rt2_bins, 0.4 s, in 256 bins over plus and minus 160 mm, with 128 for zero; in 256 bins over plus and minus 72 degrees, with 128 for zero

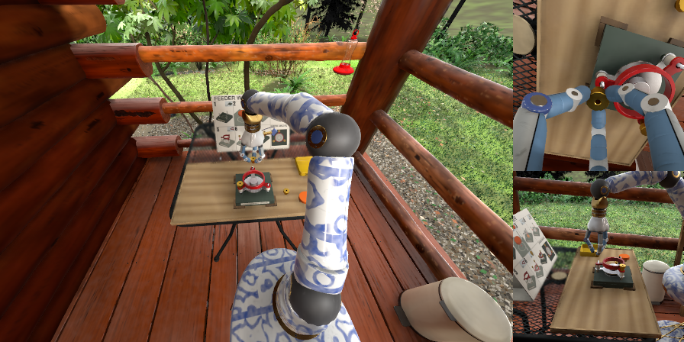R 563 51 874, 0 0 -100, -93 36 0, 21, tips 0 -19 146, 16 8 146, -16 9 146. Camera 18 137 1378, 68 -12 -73, -18 -98 0

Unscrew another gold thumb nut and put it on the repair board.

0 156 113 125 128 128 47 245 128 128 128 128 128 128 128 128 128
